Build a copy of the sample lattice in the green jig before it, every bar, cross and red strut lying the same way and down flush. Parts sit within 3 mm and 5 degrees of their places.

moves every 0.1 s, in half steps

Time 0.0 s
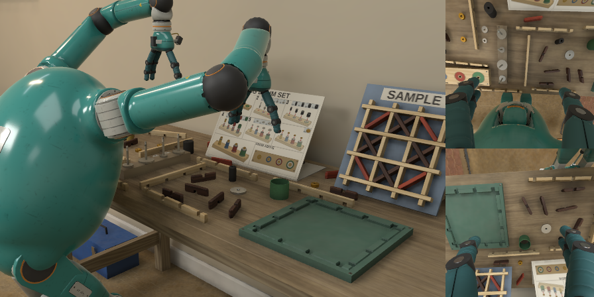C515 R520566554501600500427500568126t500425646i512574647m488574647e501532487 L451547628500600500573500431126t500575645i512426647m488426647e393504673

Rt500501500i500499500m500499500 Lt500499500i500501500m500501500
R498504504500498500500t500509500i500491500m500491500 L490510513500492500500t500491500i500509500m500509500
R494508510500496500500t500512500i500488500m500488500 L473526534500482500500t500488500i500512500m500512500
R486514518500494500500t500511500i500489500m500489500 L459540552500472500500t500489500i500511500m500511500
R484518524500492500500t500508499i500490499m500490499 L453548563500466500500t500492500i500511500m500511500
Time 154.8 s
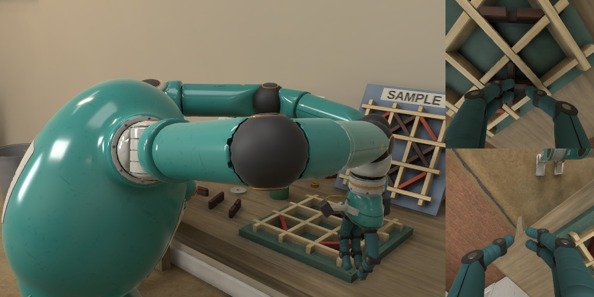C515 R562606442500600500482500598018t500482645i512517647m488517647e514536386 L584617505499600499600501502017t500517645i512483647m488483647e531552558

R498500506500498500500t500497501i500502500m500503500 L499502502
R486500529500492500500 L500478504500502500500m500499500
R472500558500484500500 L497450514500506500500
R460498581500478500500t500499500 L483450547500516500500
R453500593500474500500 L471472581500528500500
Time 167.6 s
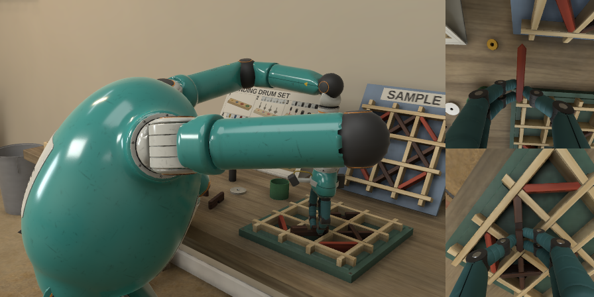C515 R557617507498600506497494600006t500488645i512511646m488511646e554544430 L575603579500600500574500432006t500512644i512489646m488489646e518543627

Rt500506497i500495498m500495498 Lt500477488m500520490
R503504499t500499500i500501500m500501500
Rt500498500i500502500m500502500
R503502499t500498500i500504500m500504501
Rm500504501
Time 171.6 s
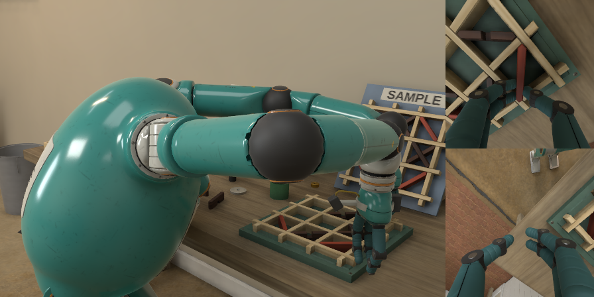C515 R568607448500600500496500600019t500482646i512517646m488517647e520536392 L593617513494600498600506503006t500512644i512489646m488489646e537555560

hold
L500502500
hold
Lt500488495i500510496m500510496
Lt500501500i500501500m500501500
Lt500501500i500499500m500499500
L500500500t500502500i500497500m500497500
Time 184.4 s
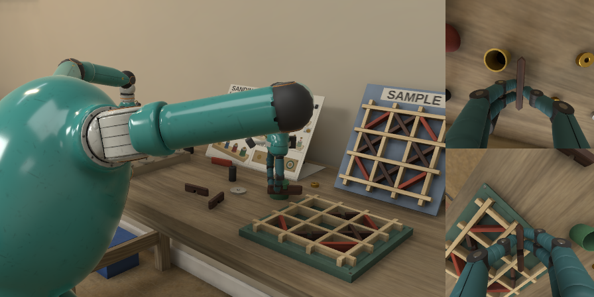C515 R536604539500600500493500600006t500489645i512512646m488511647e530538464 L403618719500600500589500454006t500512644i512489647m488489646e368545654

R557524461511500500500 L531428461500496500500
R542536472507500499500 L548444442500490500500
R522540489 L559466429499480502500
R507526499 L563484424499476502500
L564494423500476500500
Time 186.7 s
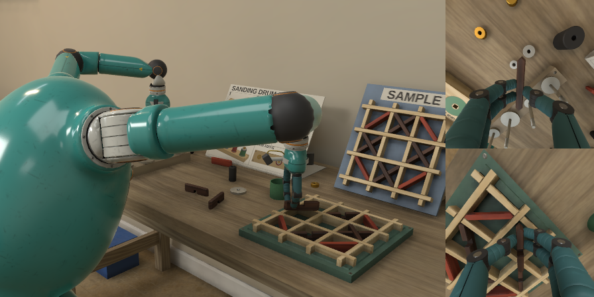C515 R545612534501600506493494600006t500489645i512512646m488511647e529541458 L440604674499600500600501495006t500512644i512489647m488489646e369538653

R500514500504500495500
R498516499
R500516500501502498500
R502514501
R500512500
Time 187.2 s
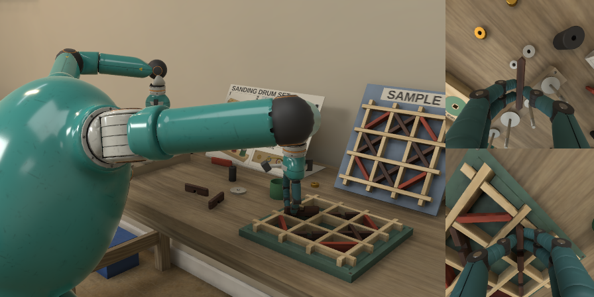C515 R545617534503600507494493600006t500489645i512512646m488511647e529543457 L440604674499600500600501495006t500512644i512489647m488489646e369538653

hold
hold
hold
R500502500t500512495i500490496m500488495
Rt500501500i500499500m500499500
Rt500499500i500502500m500501500
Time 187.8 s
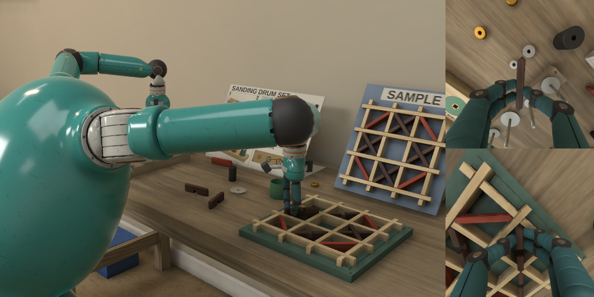C515 R545617534503600507494493600007t500487646i512512646m488511647e530543457 L440604674499600500600501495006t500512644i512489647m488489646e369538653

Rt500498499i500503500m500503500
R502500501t500497499i500505500m500504499
R502496501
R499482502i500505501
R503470499499500502500i500502501m500503500
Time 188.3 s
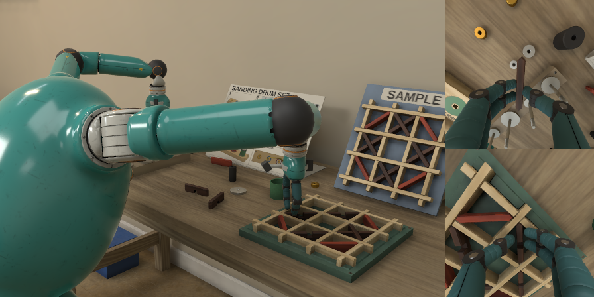C515 R545615534503600507494493600015t500483645i512516646m488515646e529542457 L440604674499600500600501495006t500512644i512489647m488489646e369538653

R521476485494502504500t500499500
R538492475489504506500m500501500
R529510482
R511520494
R501522498
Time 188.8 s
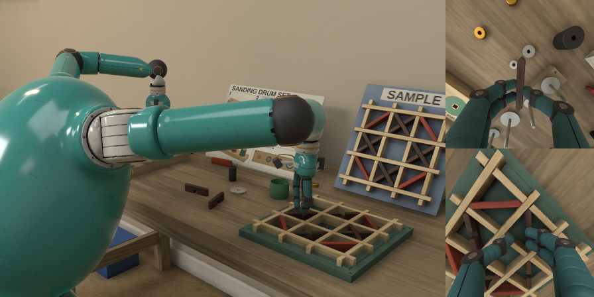C515 R551615530500600502496498600018t500482645i512517646m488517647e530543458 L440604674499600500600501495006t500512644i512489647m488489646e369538653

R500520500
R500514500 Lt500478489i500522489m500521490
R500500500t500497500i500503500m500503500
R497474501i500504501m500504501
R490448509500502500500i500504501
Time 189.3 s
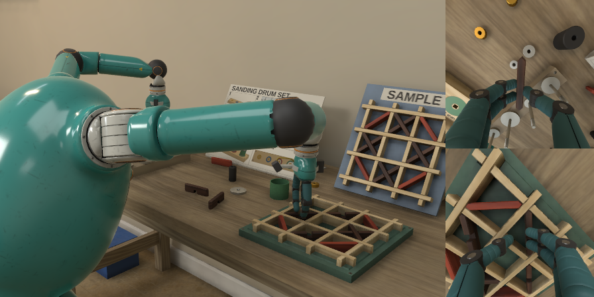C515 R551615530500600502496498600021t500480645i512518646m488518646e530543458 L440604674499600500600501495006t500512645i512490647m488490646e369538653

R460454533500510500500i500502500e501478520
R431478558498518499500e508484544
R419492571498520499500e511492558
R417496572499520502500e510496565
R416500569499522502500i500499500e508498570
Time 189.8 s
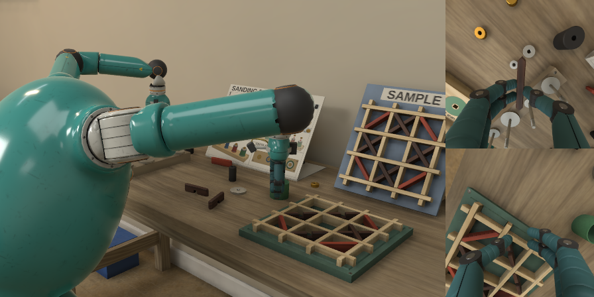C515 R533608544500600501511499599023t500480645i512520646m488520647e531540470 L440604674499600500600501495006t500512645i512490647m488490646e369538653

R417500570500522500500e506498576
R417504570500520500500e502500581
R417502572500520500500e496496583
R417500572500522500500
R417500570500522500500
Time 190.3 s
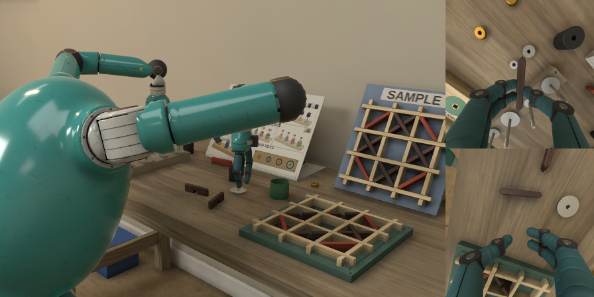C515 R510608564500600501531499595023t500479645i512519646m488520647e531539493 L440604674499600500600501495006t500512645i512490647m488490646e369538653

R417502570500520500500
R417502572500520500500
R417500572500522500500e461494594
R418500568500520500500e458494587
R427500561502518501500e459496574
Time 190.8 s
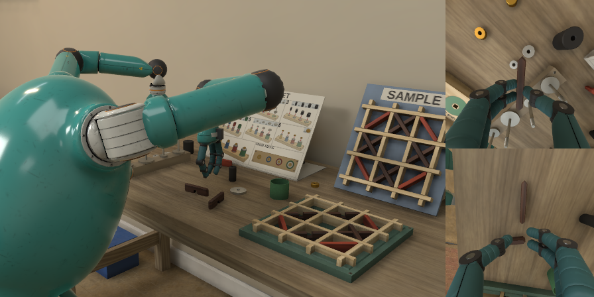C515 R486608583500600499549500587023t500479645i512519646m488520647e522538518 L440604674500600500600501495006t500512645i512490647m488490646e369537653

R442504547502514501500
R467498528502508501500
hold
hold
hold
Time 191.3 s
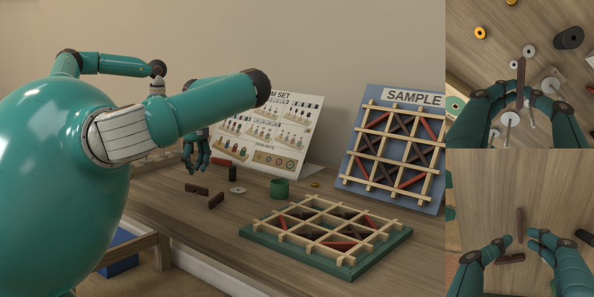C515 R478609589499600500555501584023t500479645i512519646m488520647e517539526 L440604674499600500600501495006t500512645i512490647m488490646e369538653

hold
hold
hold
R502500501
hold
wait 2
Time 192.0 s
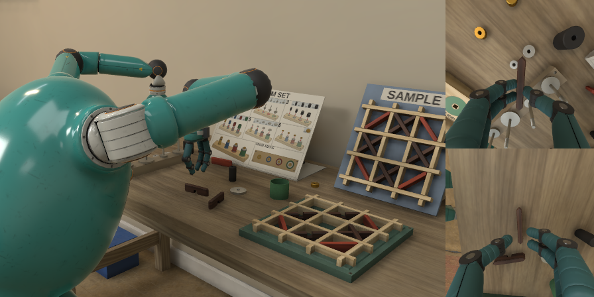C515 R478609589499600500555500584023t500479645i512519646m488520647e517539526 L440604674499600500600501495006t500512645i512490647m488490646e369538653

R500532500501500498500
R500562500t500502500i500498500m500497499
R498560499501502498500t500504499i500496499m500495499
R500542500t500502500i500497500m500496500
R500528500t500504500i500496500m500496500
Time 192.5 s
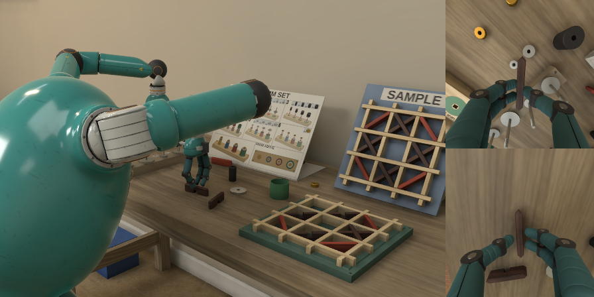C515 R478621589501600500555499583017t500482645i512516646m488516646e517546528 L440604674499600500600501495006t500512645i512490647m488490646e369538653

R500520500t500503501i500497501m500496501
R500510500t500503500i500496500m500495500
Rt500504500i500495500m500495500
Rt500504500i500495500m500494500
Rt500499500i500498500m500499500
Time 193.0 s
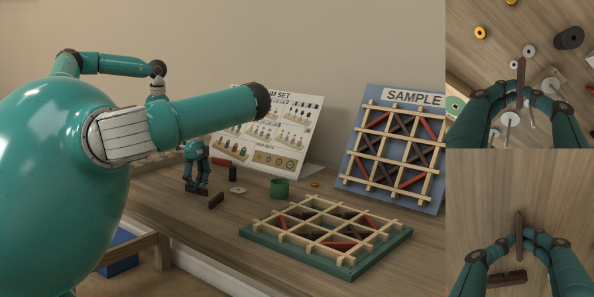C515 R478623589501600500556499583009t500485646i512512647m488511648e517547528 L440604674499600500600501495006t500512645i512490647m488490646e369538653

Rt500509496i500493497m500492496
Rt500519490i500486493m500485492
Rt500526486i500481490m500481490
Ri500482491
Rm500481491
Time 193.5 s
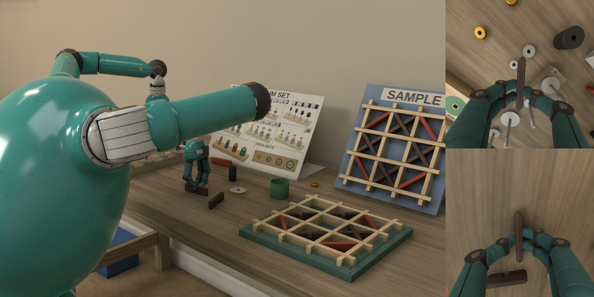C515 R478623589501600500555499583006t500487644i512510646m488510646e517547528 L440604674499600500600501495006t500512645i512490647m488490646e369538653

hold
R500496500 L500494500
R500470500 L501468498
R503440497e502464490 L506442492
R523426481e513452469 L524440467500498500500
R543430464500504500500e526458446 L547452439500496500500
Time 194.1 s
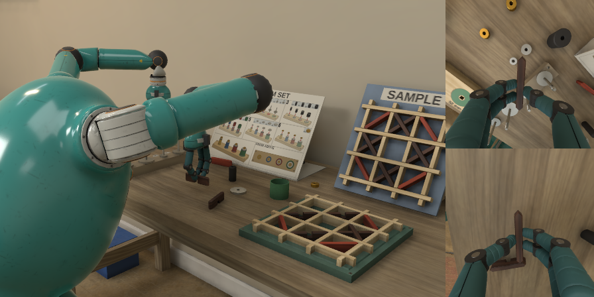C515 R480612588501600501555499583006t500487644i512510646m488510646e518540524 L442594671500600500600500496006t500512645i512490647m488490646e370536653

R564450449499512502500e535472430 L560472421500494500500
R576472440499518502500e537482420 L565488416500494500500
R580486436500520500500e535488415 L565494416500494500500
R581494434498522499500e529494413 L563498414498494499500
R581500434497522501500e524498415 L563502414498494499500
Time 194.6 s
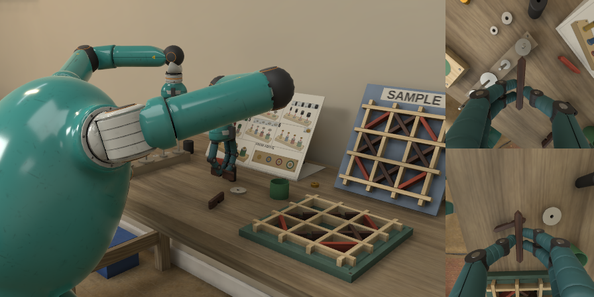C515 R501604572501600501568499573006t500487644i512510646m488510646e528536502 L459590648500600500600500501006t500512645i512490647m488490646e385535654

R581500434497520501500 L563500414500494500500
R581498434500520500500 L563498414500494500500
R581498434500522500500 L565500414498494499500e580492485
R581498434500522500500 L565500416498494499500
R583498435498520499500 L563498415499494497500
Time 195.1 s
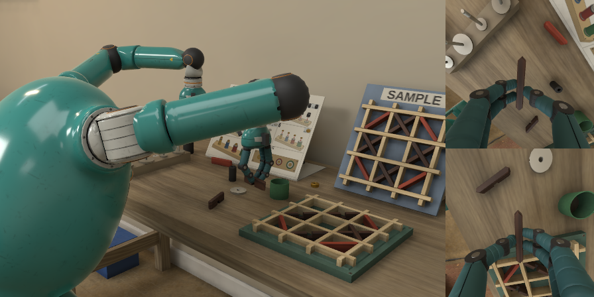C515 R524604554500600501582500558006t500487644i512510646m488510646e531536479 L477590625499600500600501507006t500512645i512490647m488490646e407534651

R583498435498520499500 L563500414501494498500
R581498434500522500500e494500441 L565500414500494500500
R581500434500522500500e492496447 L563500414498494499500
R580498436498520499500 L563500415498492499500
R580498436498520499500 L563500415501492498500
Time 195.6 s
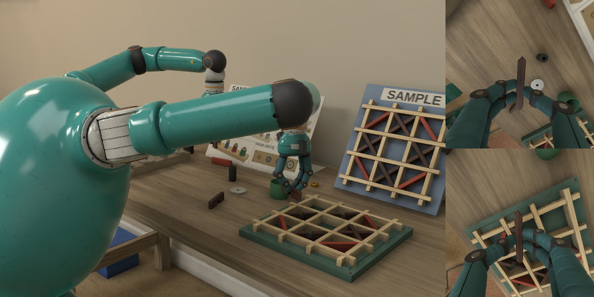C515 R547604536500600500591500540006t500487644i512510646m488510646e530537464 L495590601500600500599500514006t500512645i512490647m488490646e431534640

R579500435500520500500 L563502415501494498500
R571500443501518498500 L563498414499494497500
R558498454501516498500 L563500414498494499500
R532498474 L563502415500494500500e565498416
R510500491498502499500 L562508417501494498500e559500414
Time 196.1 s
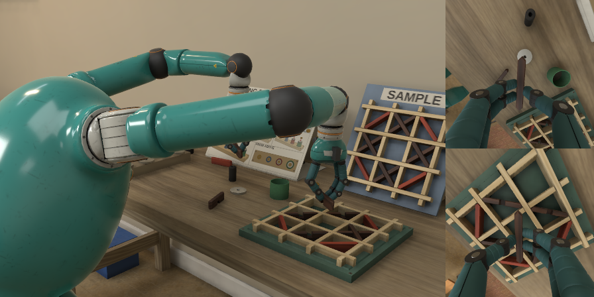C515 R563603523500600501596500526006t500487644i512510646m488510646e528538457 L512590577499600500598501520006t500512645i512490646m488490646e451535620

L559524418e553512414
L554542427499496497500
L538554449
L522558472500500500500
L509538489
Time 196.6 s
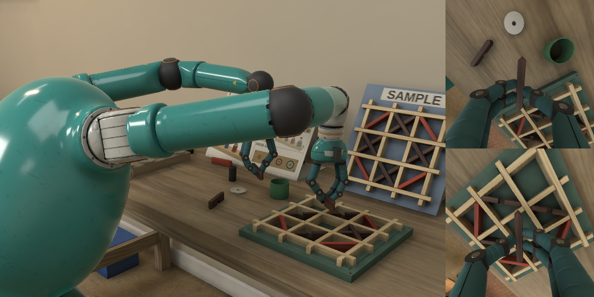C515 R564604522500600500596500526006t500487644i512510646m488510646e528538457 L525601561500600500597500523006t500512645i512490646m488490646e461541601

L502514496
hold
hold
B501499499
B506495489
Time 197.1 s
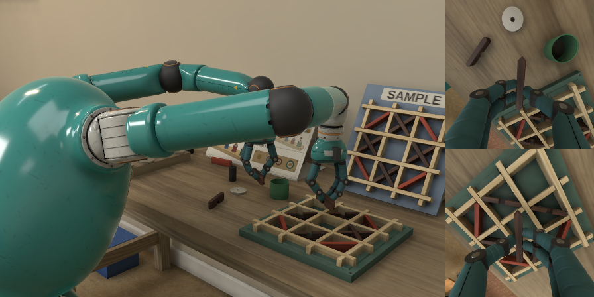C515 R564603522500600500596500526006t500487644i512510646m488510646e529538457 L525603560500600500598500522006t500512645i512490646m488490646e462542601

B514488472
B522480455
B527476447
B526476448
B521481458
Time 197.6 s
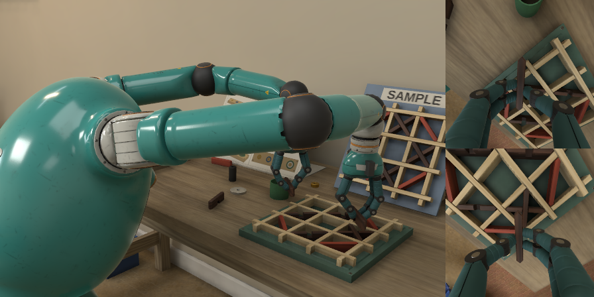C515 R578604494500600500599500511006t500487644i512510646m488510646e533538435 L546604538500600500600500506006t500512645i512490646m488490646e490542588

B512490476
hold
hold
hold
hold
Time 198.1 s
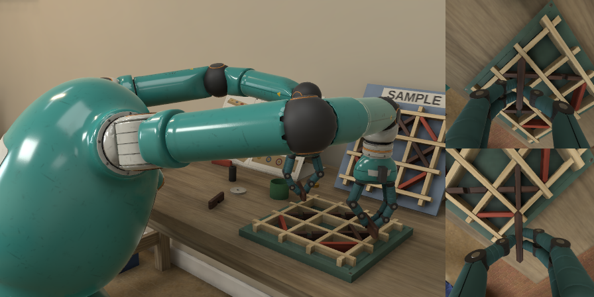C515 R580603487500600500600500507006t500487644i512510646m488510646e533538429 L550603532500600500600500502006t500512645i512490646m488490646e497542584

hold
R500500500
hold
hold
hold
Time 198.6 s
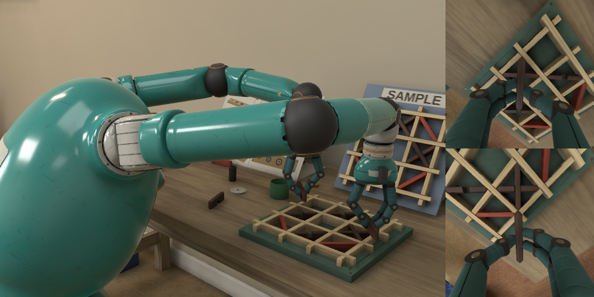C515 R581604486500600500600500507006t500487644i512510646m488510646e533538429 L550603531500600500600500502006t500512645i512490646m488490646e497542584

L502530494501500507500
L506558492504500512500
L503556493503500510500
L501536498
L500522500
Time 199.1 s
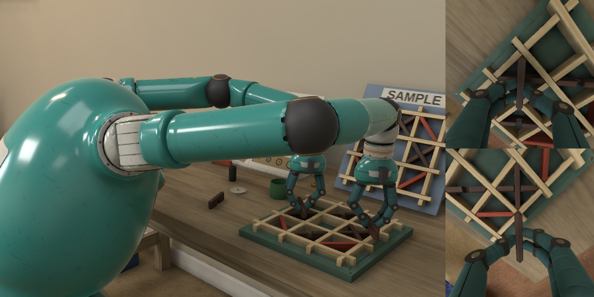C515 R581604486500600500600500507006t500487644i512510646m488510646e533538429 L551614530493600501600507502006t500512645i512490646m488490646e498549578

L500516500
L500516500
L500514500
L500508500
Rt500523488i500481491
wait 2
Lt500488495i500511495m500511495
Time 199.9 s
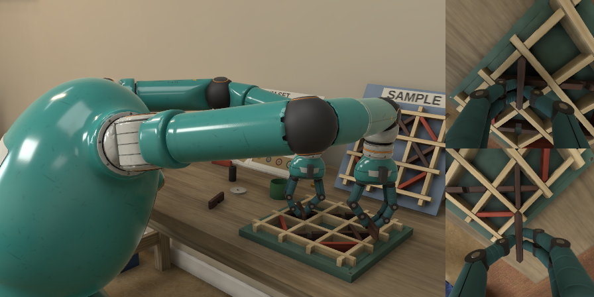C515 R581604486500600500600500507006t500487644i512510646m488510646e533538429 L551617530494600501600506502006t500512645i512490646m488490646e498551578

Lt500501500i500501500m500501500
Lt500502500i500499500m500499500
L500502500t500502500i500497500m500497500
Lt500502500i500496500m500496500
L500498500t500502500
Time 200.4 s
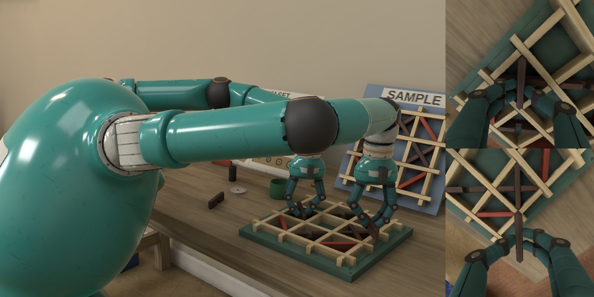C515 R581604486500600500600500507006t500487644i512510646m488510646e533538429 L551617530494600501600506502011t500516645i512488646m488487647e498551578

L500484500i500497501m500498500
L504470502t500502500
L515478511498500495500t500501500i500497500m500498500
L527496518496500490500
L520510515497500492500
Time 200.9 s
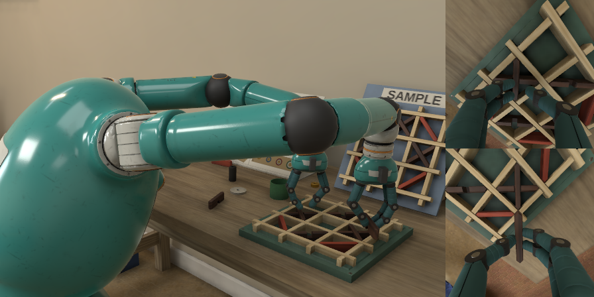C515 R581603486500600500600500507006t500487644i512510646m488510646e533538429 L554613532498600500600502502017t500518645i512484647m488484647e498549580

L507518505
L500522500
L501520498
L500512500
R500500506 L500504500t500501501
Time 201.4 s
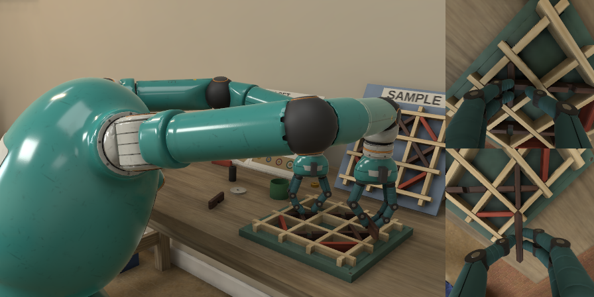C515 R581603486500600500600500507006t500487644i512510646m488510646e533538429 L555617533499600499600501502017t500517645i512483646m488483646e498551580

R500502532 L500480500
R498502562 L497454507
R497502587 L487452542
R497502602499502497500 L474470580
R497502609500502496500e528502580 L469486597500500500500
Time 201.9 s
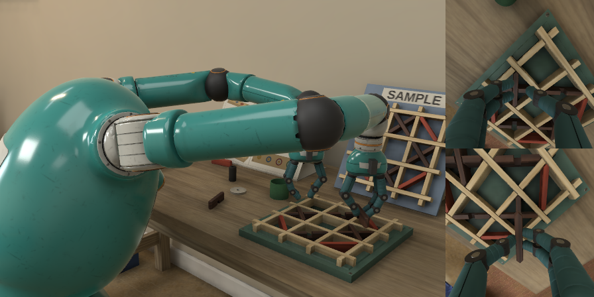C515 R580604504500600499600500506006t500487644i512510646m488510646e539540442 L552609541499600500600501502018t500518646i512483646m488483647e496546591

R497504609e522500584 L468492599
R497510607502500496500e518506589 L467494597
R498520601502500496500e514514588 L467498597
R498530579 L469496597
R498542553 L470498596502500501500
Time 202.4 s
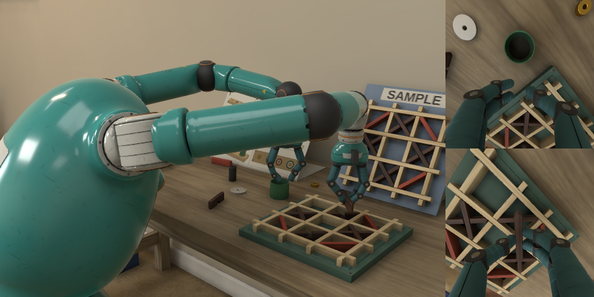C515 R579609532502600500600498506006t500487644i512510646m488510646e543543465 L543608569500600499600500502018t500518646i512483646m488483647e485543616

R499528528501500498500 L473496582
L478498564
L487498536
L497500512
hold
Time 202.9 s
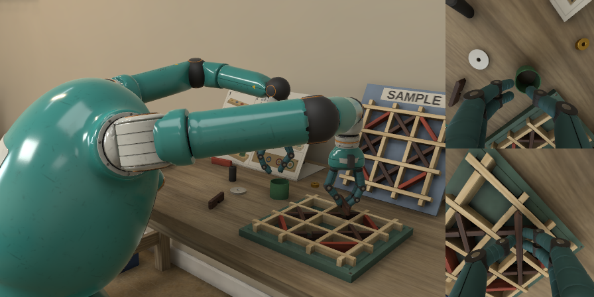C515 R578612535503600500600497505006t500487644i512510646m488510646e544545469 L538607583500600500600500502018t500518646i512483646m488483647e478543626

L500500500
R500500500
R500506500
R501514498501500498500
R501518498
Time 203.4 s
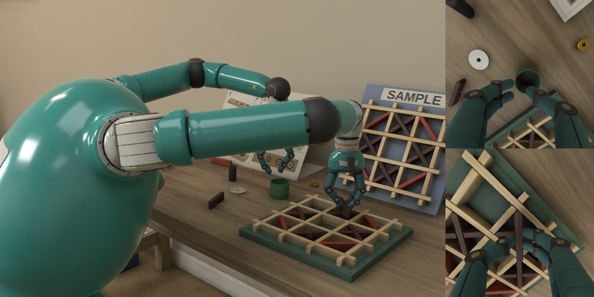C515 R579614535504600500600496506006t500487644i512510646m488510646e544545468 L538607583500600500600500502018t500518646i512483646m488483647e478543626

R499516497
R500514500
R500510500
R500506500
hold
hold
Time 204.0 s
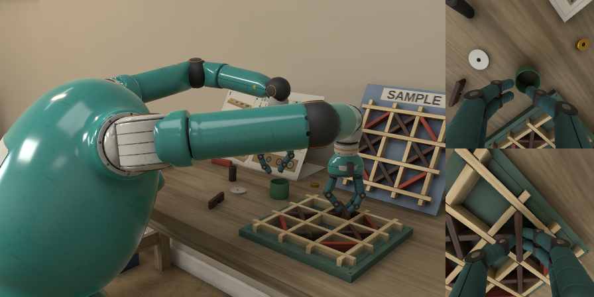C515 R579617535504600501600496505006t500487644i512510646m488510646e544547468 L538607583500600500600500502018t500518646i512483646m488483647e478543626

Rt500512495i500490496m500490496 L487502527500490500500t500502500i500498500m500497500
R502500501t500499500i500499500m500499500 L471502555500480500500
Rt500498500i500501500m500501500 L459504578500472500500i500498500e444490553
Rt500498500i500503500m500503500 L453504589500468500500m500499500e434488555
R500500500t500498500 L451502592500466500500
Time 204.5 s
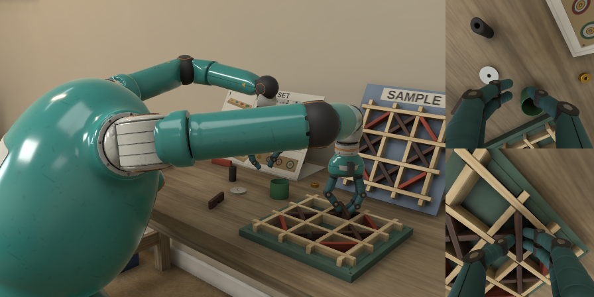C515 R579617535504600501600496505010t500485645i512512646m488512647e544547468 L530607598500600500598500522023t500520646i512481646m488481647e466541637

R500496500 L451502592500466500500
R500484500m500501500 L451504592500466500500
R497470501i500502500m500503500 L451504592500466500500
R483478499501502503500i500503500m500503500 L451502594500466500500
R470496499501504507500t500499501m500503500 L451504592499466502500
